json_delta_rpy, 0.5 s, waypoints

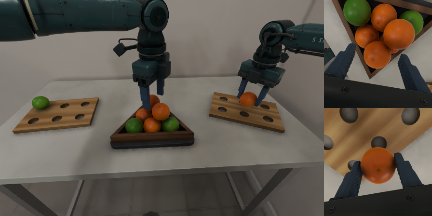R 534 -338 88, 0 0 -100, -82 -58 0, 52. L 486 -5 137, 1 0 -100, 86 -51 1, 71. Base. Head -4 38. Camera 115 -6 384, 79 -5 -61, -6 -100 0

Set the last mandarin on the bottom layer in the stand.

{"right": {"position": {"x": -19.9, "y": 138.1, "z": 49.0}, "rotation": {"roll": -0.1, "pitch": 0.0, "yaw": -2.0}, "grip": 0.42}, "left": {"position": {"x": 44.0, "y": 144.7, "z": -7.6}, "rotation": {"roll": 3.9, "pitch": -2.9, "yaw": -4.6}}, "base": {"forward": -0.1, "left": 0.0, "turn_left": 0.0}, "head": {"pan": 0.2, "tilt": 0.0}}
